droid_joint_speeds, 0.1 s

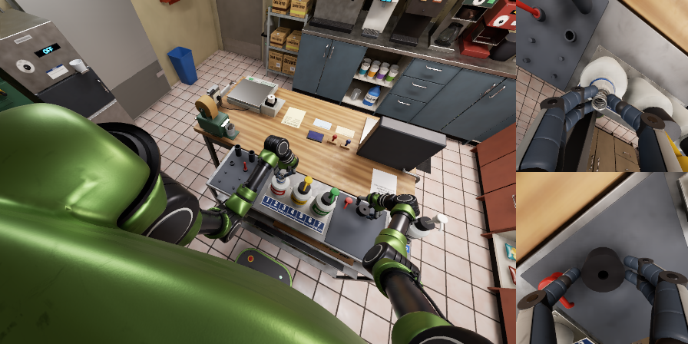R joints 18 28 48 41 -73 89, 625 -327 32, 0 -1 -100, -47 -88 1, 63, tips 0 -40 146, 12 39 147, -12 39 147. L joints -7 7 105 28 -90 131, 522 125 184, -4 7 -100, 47 -88 -8, 10, tips 0 14 145, 12 -14 146, -12 -13 146. Torso joints 832. Base. Camera 94 31 933, 44 24 -86, 48 -88 0

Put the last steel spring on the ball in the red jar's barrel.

[0.00, 0.00, 0.00, 0.00, 0.00, 0.00, 0.50, 0.000, 0.000, 0.000, 0.000, 0.000, 0.000, 0.000, 0.000, 0.000, 0.00, 0.00, 0.00, 0.00, 0.00, 0.00, 0.91, 0.000, 0.028, 0.006, 0.000, -0.026, 0.005, 0.000, -0.026, 0.005, 0.000, 0.000, 0.000, 0.00]
